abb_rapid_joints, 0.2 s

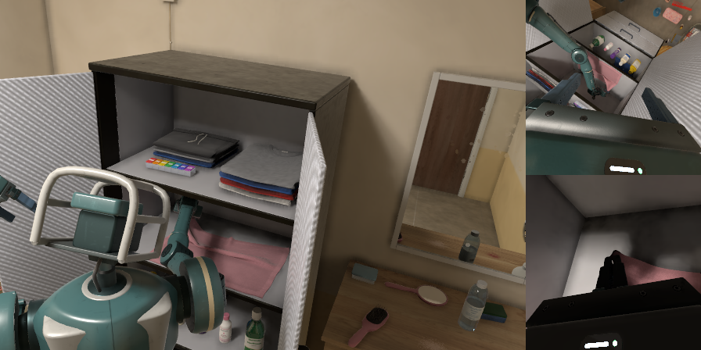R joints 69 -5 44 41 147 51 3, 778 -351 899, 74 -16 -66, -38 -90 -21, 4. L joints 130 63 -86 103 -41 88 -160, 363 187 1212, 11 -62 -78, 61 66 -44, 110. Torso joints 325. Camera -732 6 1799, 83 -38 -41, -38 -92 8
T_ROB_R: MoveAbsJ [69.1,-5.3,43.9,41.1,147.4,51.3,2.6], vmax, fine, tool0;
T_ROB_R: g_MoveTo 3.7;
T_ROB_L: MoveAbsJ [130.3,62.9,-86.2,103.5,-41.1,87.7,-160.3], vmax, fine, tool0;
T_ROB_L: g_MoveTo 110.0;
Set_torso [325.1];

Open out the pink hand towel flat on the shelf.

T_ROB_R: MoveAbsJ [67.6,-4.0,51.4,37.2,152.0,35.4,-8.0], vmax, fine, tool0;
T_ROB_R: g_MoveTo 0.5;
